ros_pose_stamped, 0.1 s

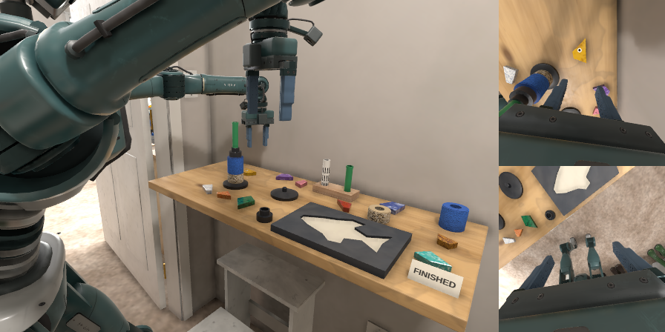R 402 -107 303, 0 0 -100, 0 -100 0, 110. L 630 344 133, 0 0 -100, 100 -5 0, 53. Base. Camera 121 -583 357, 44 85 -28, 89 -45 1
right_pose: {position: {x: 0.4025, y: -0.1073, z: 0.3033}, orientation: {x: -1.000, y: 0.001, z: 0.000, w: 0.000}}
right_gripper: {position: 0.1100}
left_pose: {position: {x: 0.6297, y: 0.3440, z: 0.1334}, orientation: {x: 0.725, y: 0.689, z: 0.002, w: 0.000}}
left_gripper: {position: 0.0530}
base: {forward: 0.0000, left: 0.0000, turn_left: 0.000}

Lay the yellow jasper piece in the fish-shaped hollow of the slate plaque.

left_pose: {position: {x: 0.6202, y: 0.3748, z: 0.0994}, orientation: {x: 0.652, y: 0.758, z: 0.002, w: 0.000}}
